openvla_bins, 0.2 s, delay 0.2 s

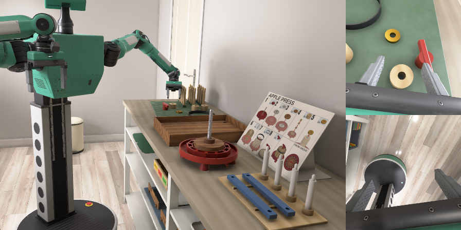R -433 -98 1106, -5 97 26, -65 16 -74, 110. L 6 -125 2188, 0 84 -54, -100 -4 -5, 68. Base. Camera 530, 5 -97 -26

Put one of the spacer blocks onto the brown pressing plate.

128 128 128 128 128 128 255 128 128 129 128 128 128 158 128 128 128
